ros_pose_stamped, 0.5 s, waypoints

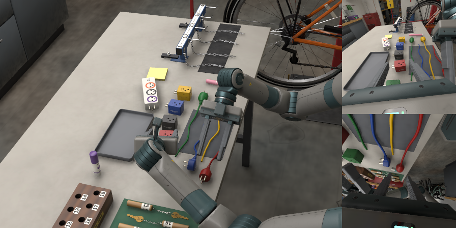R 535 -161 75, 23 79 -57, -97 23 -7, 54. L 692 -238 87, 0 -88 -47, -100 0 0, 72. Camera 458 959 1189, 13 -76 -64, -99 -12 -6
right_pose: {position: {x: 0.5351, y: -0.1610, z: 0.0752}, orientation: {x: -0.562, y: 0.685, z: 0.264, w: 0.382}}
right_gripper: {position: 0.0538}
left_pose: {position: {x: 0.6922, y: -0.2379, z: 0.0869}, orientation: {x: 0.608, y: -0.606, z: 0.363, w: 0.364}}
left_gripper: {position: 0.0719}

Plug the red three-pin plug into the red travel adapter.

right_pose: {position: {x: 0.5355, y: -0.1594, z: 0.0696}, orientation: {x: -0.562, y: 0.685, z: 0.264, w: 0.382}}
left_pose: {position: {x: 0.6924, y: -0.2396, z: 0.0796}, orientation: {x: 0.609, y: -0.605, z: 0.364, w: 0.363}}
